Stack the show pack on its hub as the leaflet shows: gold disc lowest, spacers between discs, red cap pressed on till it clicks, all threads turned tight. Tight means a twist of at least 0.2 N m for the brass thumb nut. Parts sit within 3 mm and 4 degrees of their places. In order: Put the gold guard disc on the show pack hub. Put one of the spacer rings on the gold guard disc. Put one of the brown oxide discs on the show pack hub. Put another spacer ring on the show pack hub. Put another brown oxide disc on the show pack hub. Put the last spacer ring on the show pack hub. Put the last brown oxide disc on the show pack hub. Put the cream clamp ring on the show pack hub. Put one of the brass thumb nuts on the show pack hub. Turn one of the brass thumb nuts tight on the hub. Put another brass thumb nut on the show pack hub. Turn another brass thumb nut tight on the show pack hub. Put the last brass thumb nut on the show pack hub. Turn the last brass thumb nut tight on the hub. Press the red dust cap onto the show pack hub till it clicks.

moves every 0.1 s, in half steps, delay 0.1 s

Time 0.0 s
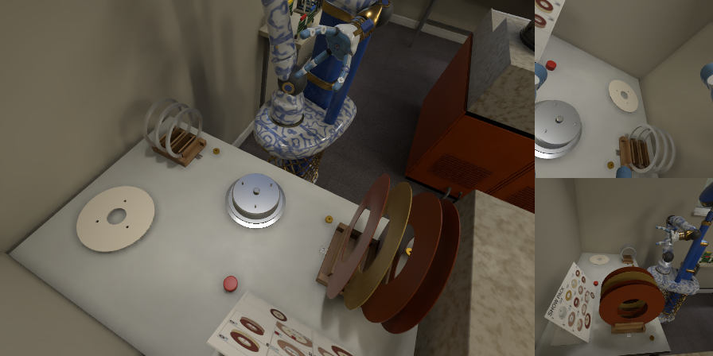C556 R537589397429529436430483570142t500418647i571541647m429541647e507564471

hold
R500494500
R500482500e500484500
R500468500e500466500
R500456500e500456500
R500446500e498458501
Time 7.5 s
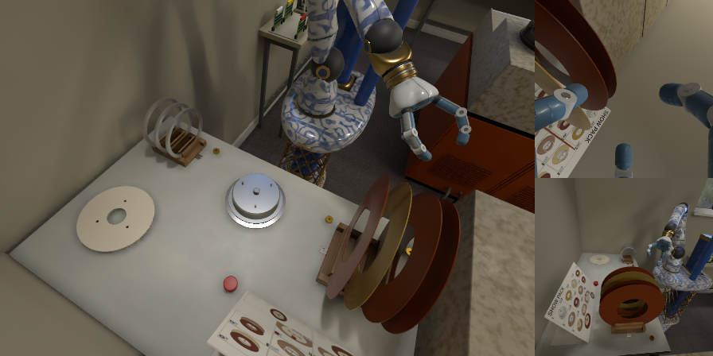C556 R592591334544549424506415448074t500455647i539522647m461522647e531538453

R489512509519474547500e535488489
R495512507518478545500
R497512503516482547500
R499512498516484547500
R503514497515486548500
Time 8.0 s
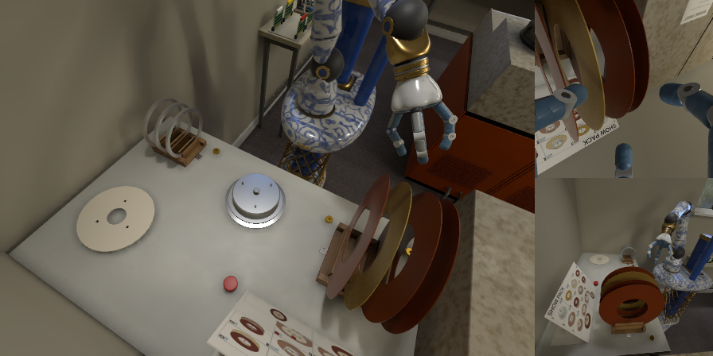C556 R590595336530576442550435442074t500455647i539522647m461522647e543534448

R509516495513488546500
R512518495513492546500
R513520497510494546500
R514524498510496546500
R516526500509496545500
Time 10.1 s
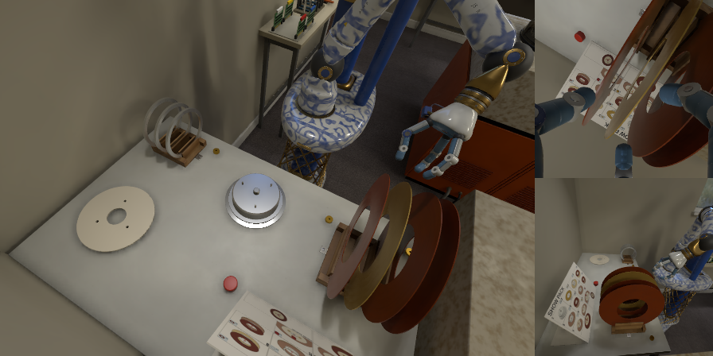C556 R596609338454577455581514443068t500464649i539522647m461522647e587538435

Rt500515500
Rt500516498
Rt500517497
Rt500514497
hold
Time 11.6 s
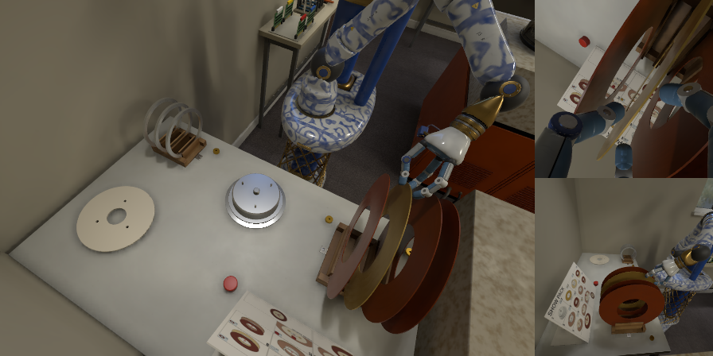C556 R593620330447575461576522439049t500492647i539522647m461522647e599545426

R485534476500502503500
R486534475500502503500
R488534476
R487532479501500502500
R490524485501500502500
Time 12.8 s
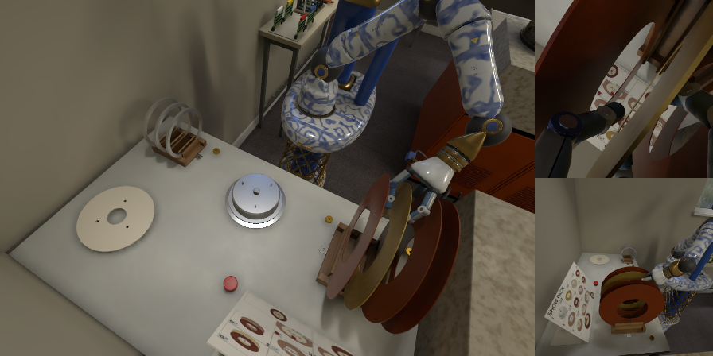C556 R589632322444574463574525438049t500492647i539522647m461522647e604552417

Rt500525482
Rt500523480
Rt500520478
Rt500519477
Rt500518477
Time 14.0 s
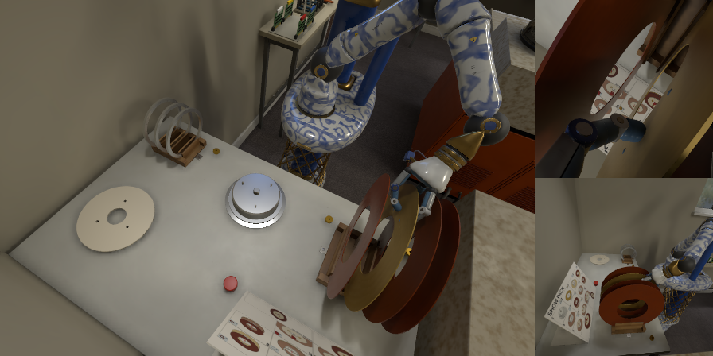C556 R588632322444574463575525438059t500513632i540530646m461531646e603551417

R489472509
R488458510
R491454508496496495500
R493456504492492491500
R494464502492490488500
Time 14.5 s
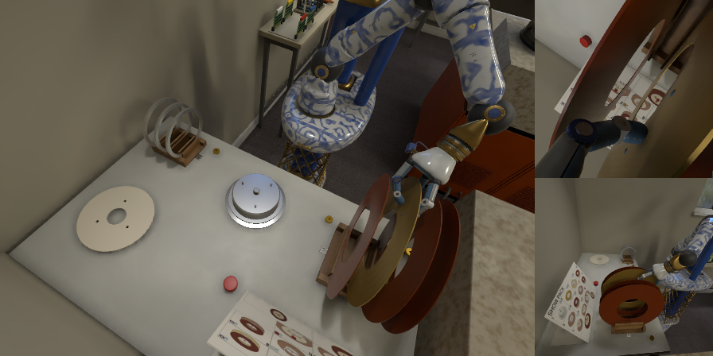C556 R586624324448576460577521440062t500515631i540532646m461532646e596545422

R496474501492490488500
R497484500494492492500
R498488501495496497500
R498494501497498500500
hold
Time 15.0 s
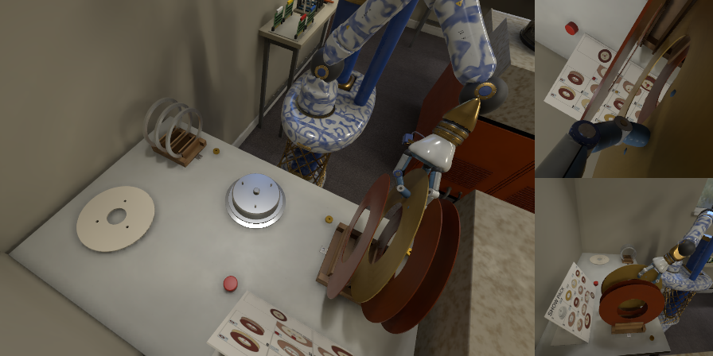C556 R586619323458578453583512445063t500517629i540532646m462532646e590541426

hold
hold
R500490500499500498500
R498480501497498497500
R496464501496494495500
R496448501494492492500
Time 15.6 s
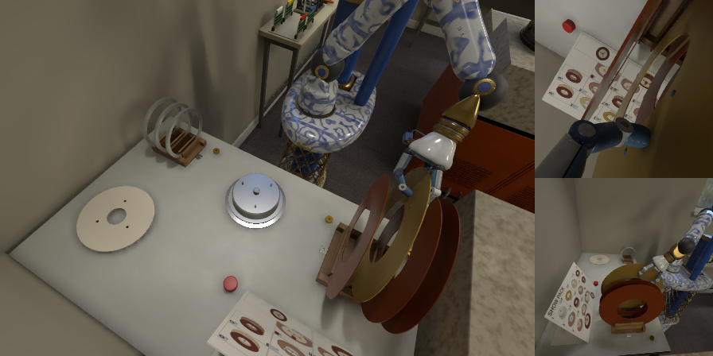C556 R585617323460578452584510446063t500517629i541532646m462532646e587539428

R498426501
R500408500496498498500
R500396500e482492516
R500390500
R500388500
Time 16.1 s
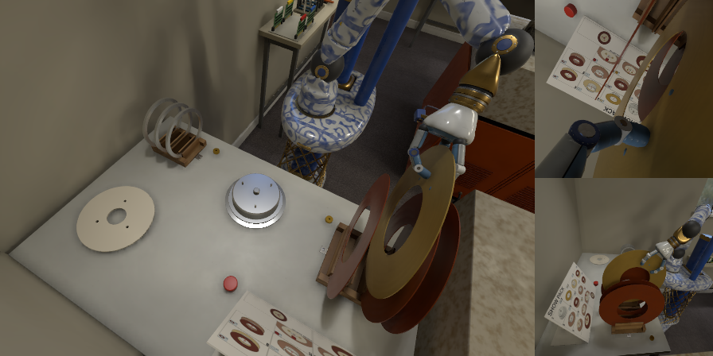C556 R585594323465578448586505449064t500518627i541532646m461532646e579536432

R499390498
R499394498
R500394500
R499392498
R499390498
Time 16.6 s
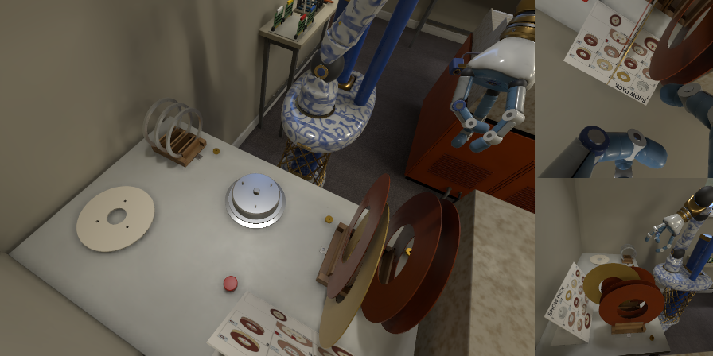C556 R585565324465578448586505449062t500529614i539523647m462522646e580537429

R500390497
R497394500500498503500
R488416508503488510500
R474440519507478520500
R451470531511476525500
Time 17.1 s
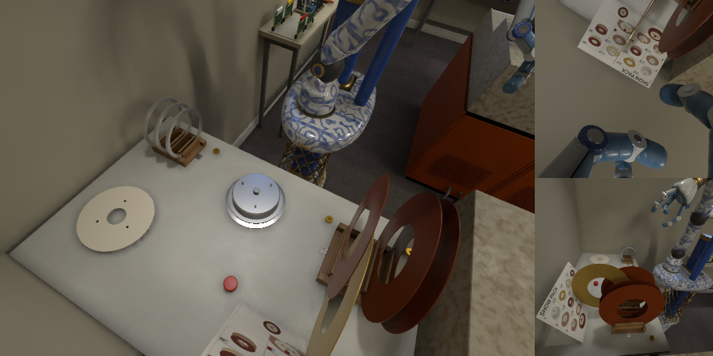C556 R583538325465577448589510455062t500529614i539522647m462522646e583542416

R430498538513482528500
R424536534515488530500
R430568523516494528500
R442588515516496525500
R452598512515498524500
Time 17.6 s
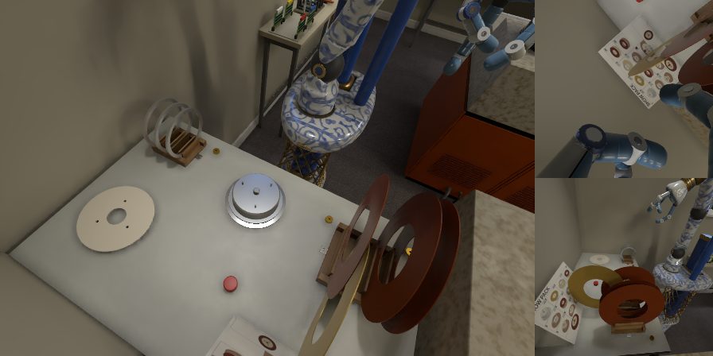C556 R565545333452574452588537469062t500529614i539522647m462522646e571535434

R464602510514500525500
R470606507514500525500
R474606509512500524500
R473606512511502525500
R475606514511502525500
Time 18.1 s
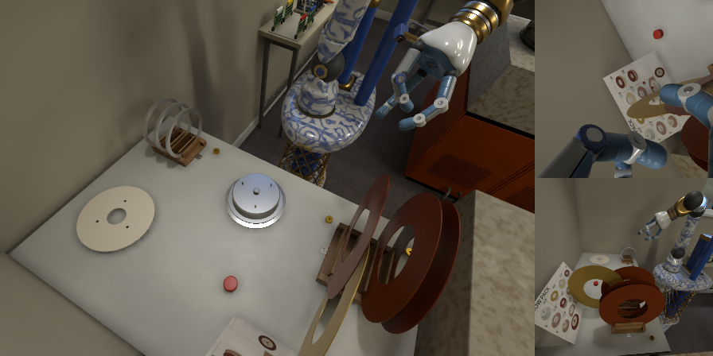C556 R555573335436566460577559475062t500529614i539522647m462522646e568534437

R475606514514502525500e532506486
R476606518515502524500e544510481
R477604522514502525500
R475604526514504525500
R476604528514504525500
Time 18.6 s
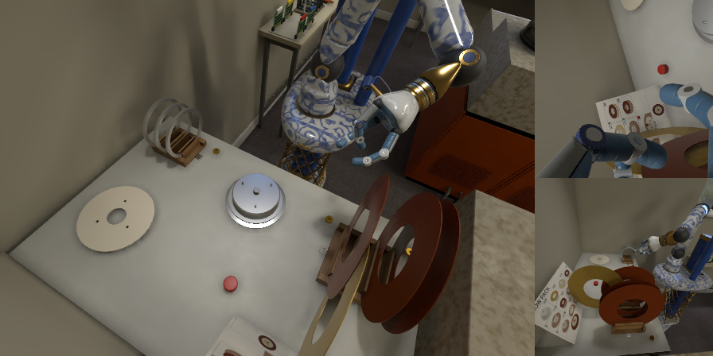C556 R548601340421552468559579482062t500528614i539522647m462522646e579537431

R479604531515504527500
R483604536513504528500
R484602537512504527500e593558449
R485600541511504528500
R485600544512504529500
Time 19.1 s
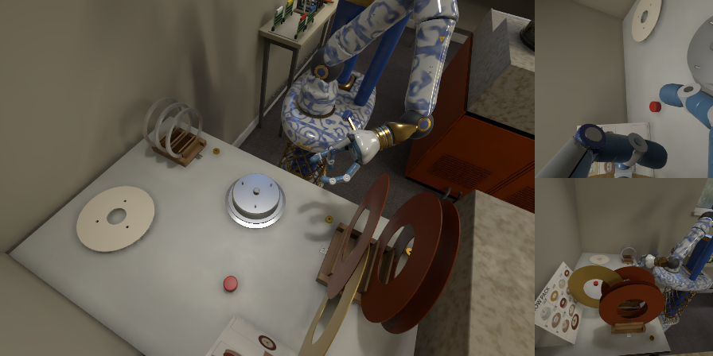C556 R542629349408532476535593490062t500529614i539522647m462522646e603551418

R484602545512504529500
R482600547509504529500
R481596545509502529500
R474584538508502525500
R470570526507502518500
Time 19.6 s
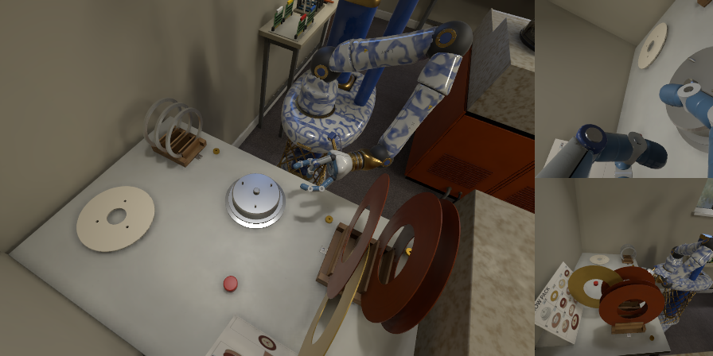C556 R537655361402506480506600498062t500529614i539522647m462522646e624583404

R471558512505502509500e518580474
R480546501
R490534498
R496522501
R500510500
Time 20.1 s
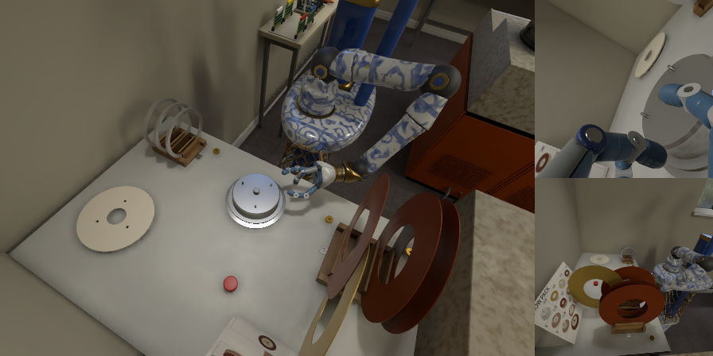C556 R532668363402500482500600500062t500529614i539522647m462522646e626597399

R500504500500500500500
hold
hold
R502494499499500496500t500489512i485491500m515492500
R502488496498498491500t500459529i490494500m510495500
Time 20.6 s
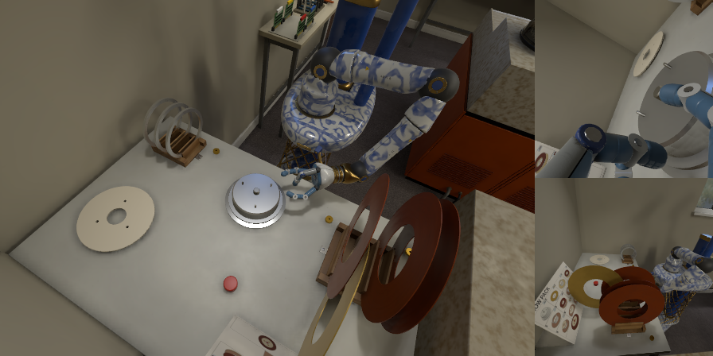C556 R532668363402500482500600500061t500528614i538522647m462522646e626597399

R502478493497498487500t500438530i498499500m502499500
R504466489494498481500t500444518i509505500m491505500
R504454483492500472500t500465505
R505446478491500465500t500484500
R504442473490498461500m497502500
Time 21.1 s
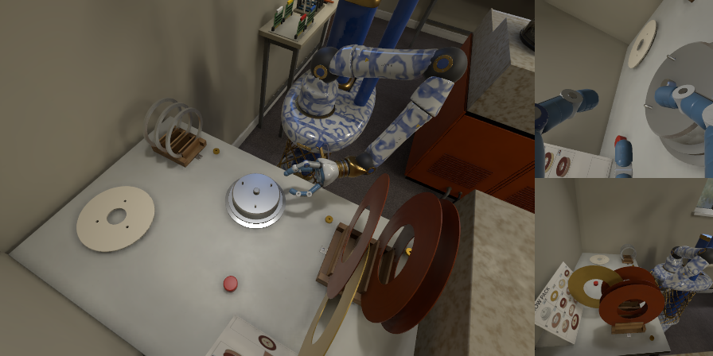C556 R533660360404518480519598495068t500459647i537521647m463521647e619575404

R503438469486498459500t500497500
R504436465485502458500
R505438459485504458500
R507436452485504458500
R507432447484506456500
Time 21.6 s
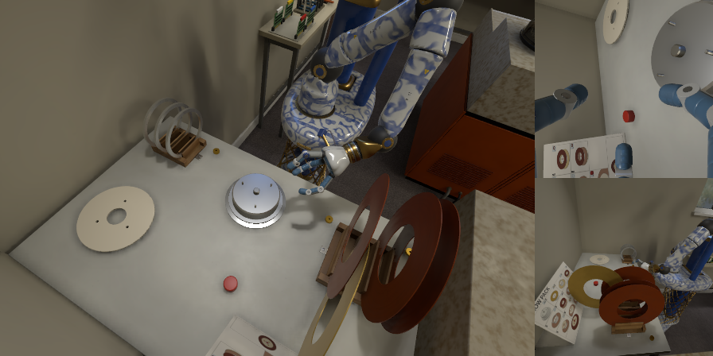C556 R535645350417551477555582484073t500455646i538522647m461522647e593547416

R509424443482510455500
R512418440482512455500
R518418440484514456500
R520420443485516455500
R526420444488518455500
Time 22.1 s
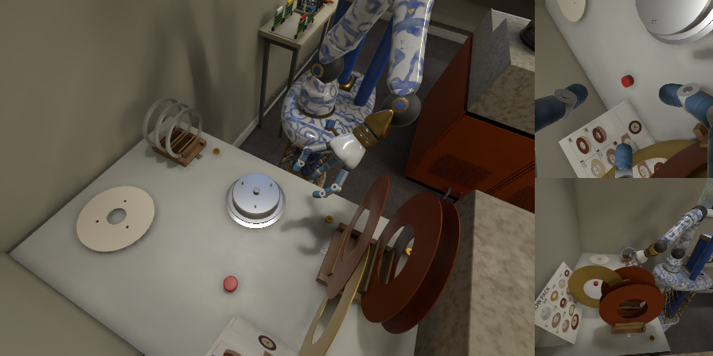C556 R539625335442577475580549466073t500455646i538522647m461523647e574538423

R531420444491520455500
R534424450495520457500
R532432454498520460500
R527444464500516466500
R522458473501512473500
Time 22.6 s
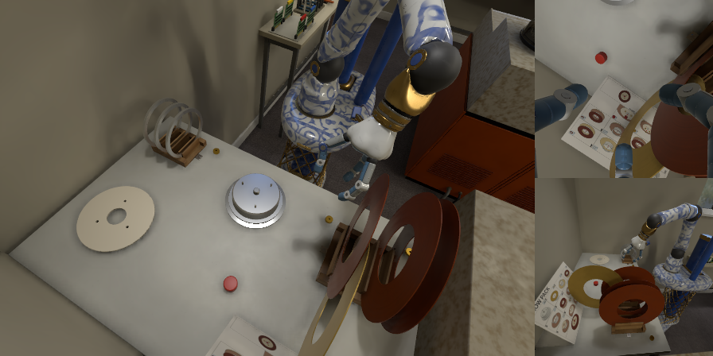C556 R548605322471593478584514448074t500455646i539522647m461523647e571540416

R516474481500510482500
R508486488501506489500
R503494495
hold
hold
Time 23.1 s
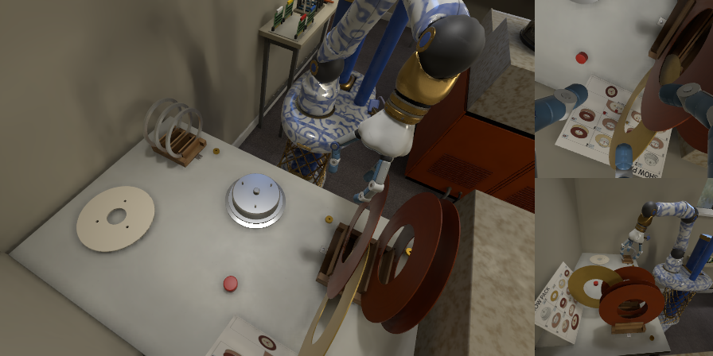C556 R551600319481596480582504444074t500455646i539522647m461523647e571542412

hold
B505503500
B513508501
B522513501
B530518501
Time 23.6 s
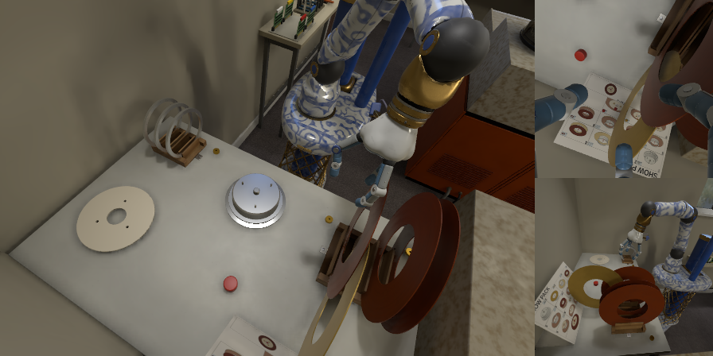C556 R552600313481596480583504444074t500455646i539522647m461523647e571542406

B536521501
R500500497 B538523501
B538522501
B537521501
B532519501
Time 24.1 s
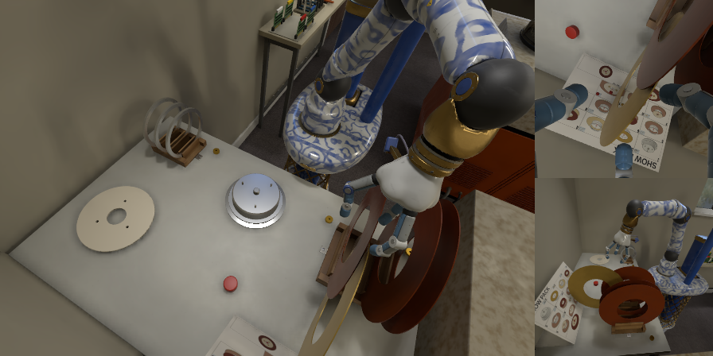C556 R553600290481596480583505444074t500455646i539522647m461523647e572542383

B524515500
B516509500
hold
hold
hold
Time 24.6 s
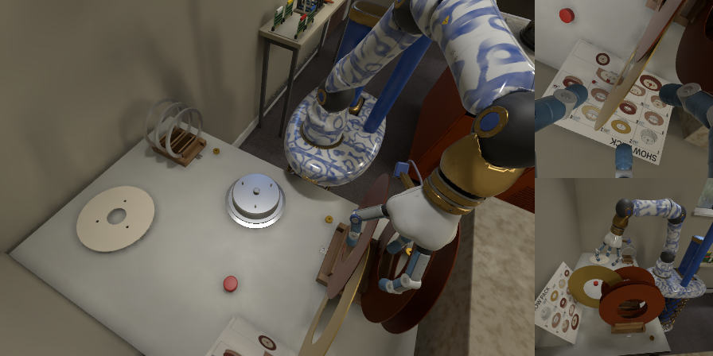C556 R554600281481596480583505444074t500455646i539522647m461523647e573542375

hold
hold
hold
hold
R499506498
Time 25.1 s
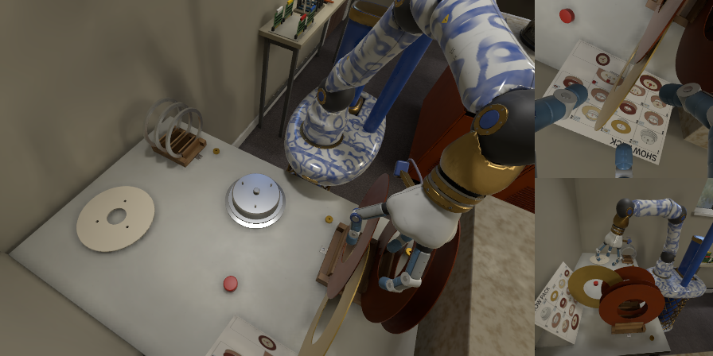C556 R554600281481596480583505444074t500455646i539522647m461523647e573542375

R497516497
R496530495
R496544495
R494558492501502502500
R492564491
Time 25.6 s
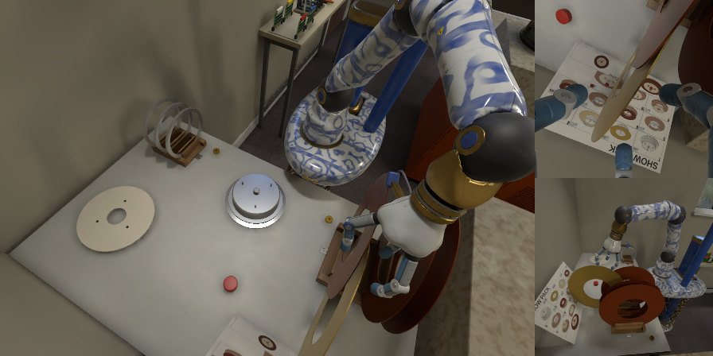C556 R553609280481596481582505444074t500455646i539522647m461523647e573543373

R492562491
R494552492501502502500
R492544491
R493540488500500503500
R491538489501500504500
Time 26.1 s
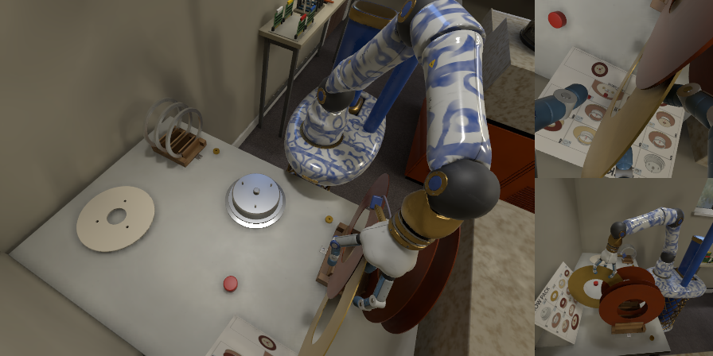C556 R551624277479596482582507443074t500455646i539522647m461523647e574546368

R494536490
R495528491503500503500
R495518494
R497508497
hold
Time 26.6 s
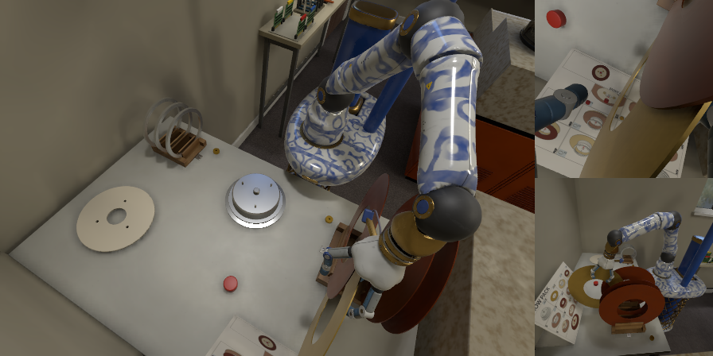C556 R549630275477596484582510443074t500455646i539522647m461523647e575549364

hold
Rt500511500
Rt500509504
Rt500516500
Rt500525492
Rt500528489
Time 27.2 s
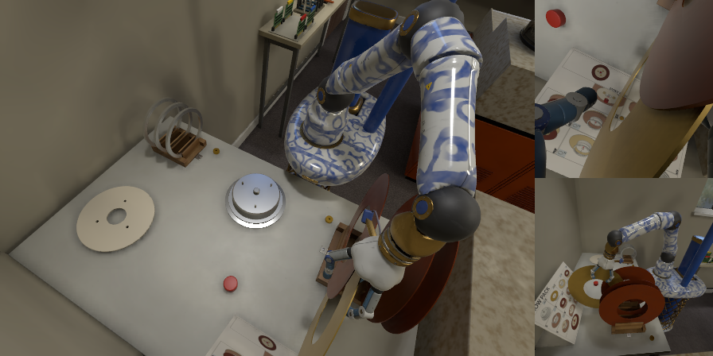C556 R549630275477596484582510443064t500469648i539522647m461523647e575549364

Rt500526486
Rt500521487
Rt500518487
Rt500515488
Rt500514490
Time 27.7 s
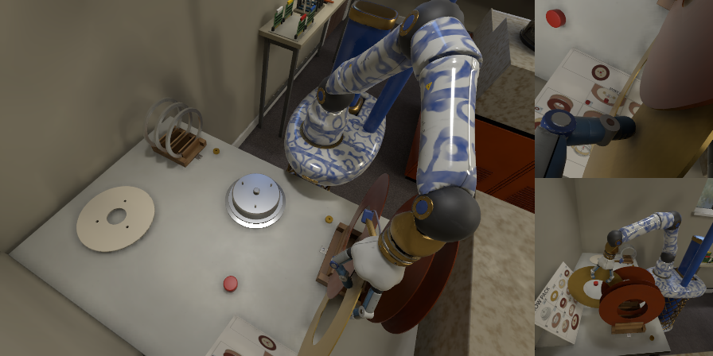C556 R549630275477596484582510443048t500506629i539523647m461523647e575549364

Rt500513491
Rt500514483
Rt500515481
R498494501t500514485m500494500
R498488501501500502500t500513487i500491500m501492500
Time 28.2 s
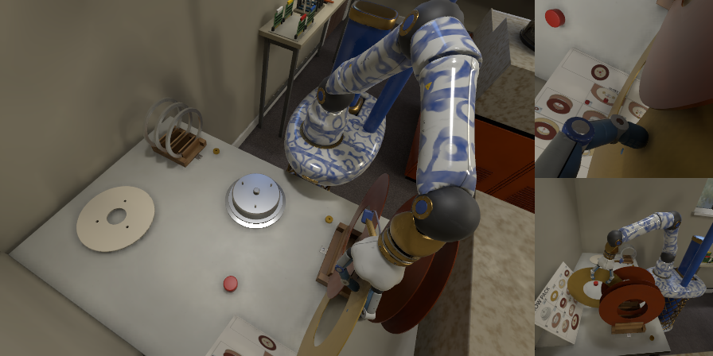C556 R549630275477596484582510443059t500515626i539530647m461530646e575549364

R498476501500500503500
R498466501500500503500
R500462500
R500462500
R500468500
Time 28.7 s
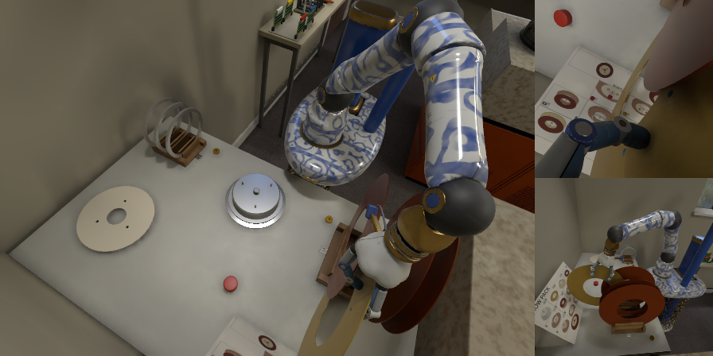C556 R549623275476596484581512443061t500516626i539531647m461531647e574548365

R500480503
R500490500
hold
hold
hold
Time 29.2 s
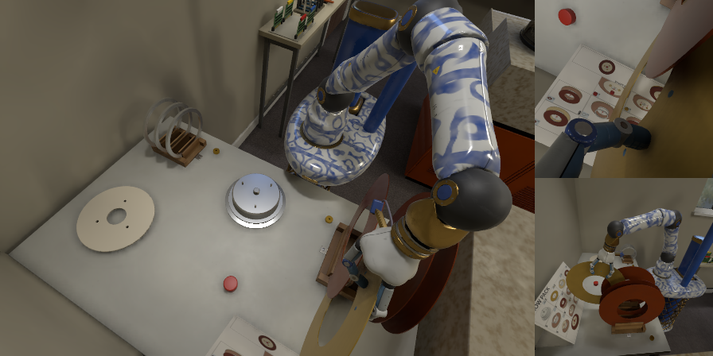C556 R549620275476596484581512443062t500516626i539531647m461532647e574548365

R501490502
R501480502498500501500
R501464502e506496508
R500448503496500501500
R501432502496500501500
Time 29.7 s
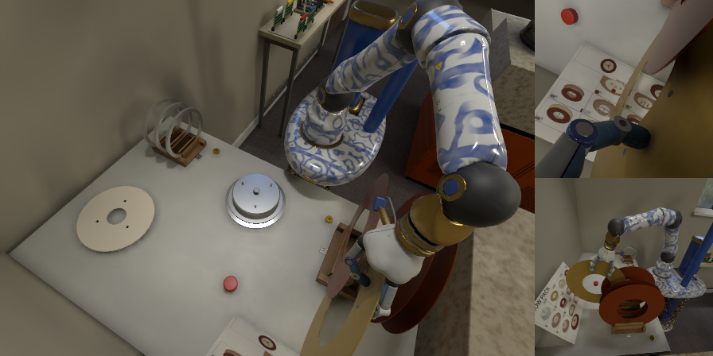C556 R549615275475595484581512443061t500516626i539531647m461532647e575547367

R498420501495500504500
R500414500495500504500
R501412502493500504500
R500414503493500504500
R503414503492500506500
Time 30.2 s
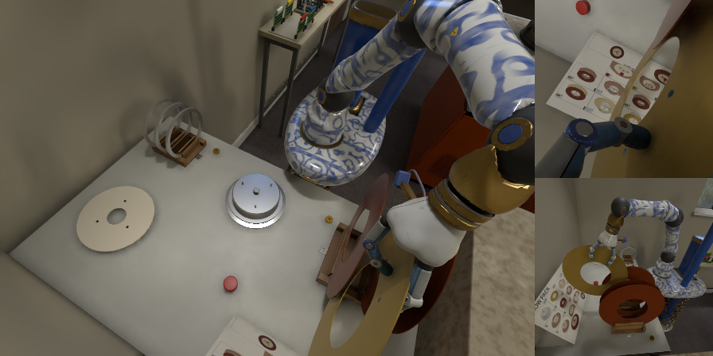C556 R549594276473594479581511443062t500517626i539531647m461532647e573545369

R501412502492500506500
R501412502490500506500
R501412502490500506500
R503412503490500506500
R500414503490502506500
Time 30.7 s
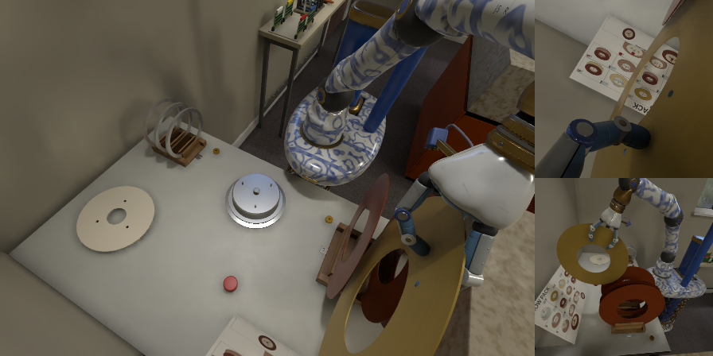C556 R550570276468591472581511442061t500516626i539531647m461532647e572546368

R494416505490502506500
R479428512492500506500
R463446521495500504500
R444470529
R433488535
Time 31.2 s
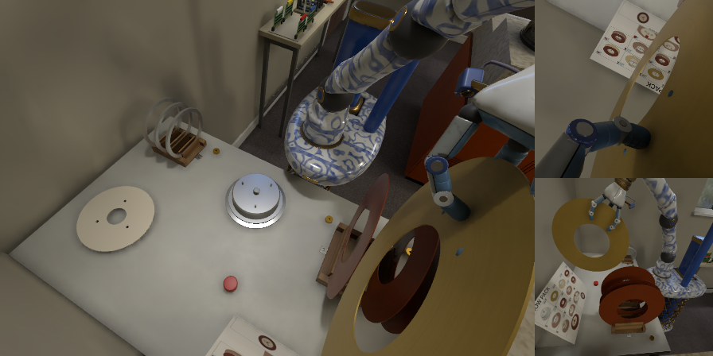C556 R544552279464587467580510441062t500517626i539531647m461532647e568547365

R439496536498500501500
R451500528
R467500517
R481498511
R492498506
